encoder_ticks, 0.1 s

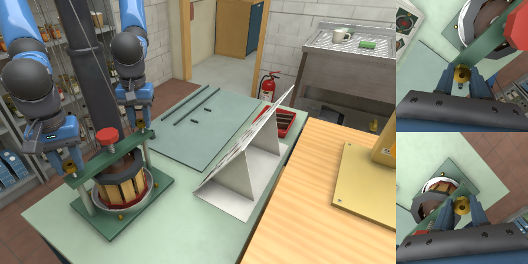R joints 2 43 62 0 -105 -168, 671 -233 1026, 0 0 -100, -24 -97 0, 32. L joints -24 38 70 0 -108 168, 597 -18 1025, 0 0 -100, -59 -80 0, 32. Torso joints 781. Base. Camera 1174 -204 1420, -66 45 -60, 57 82 -1
2068,2537,2749,2050,858,138,32,1771,2485,2844,2048,815,3959,32,781,0,0,2048

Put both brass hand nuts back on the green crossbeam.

2068,2535,2746,2050,864,138,24,1771,2481,2842,2049,821,3959,24,781,0,0,2048
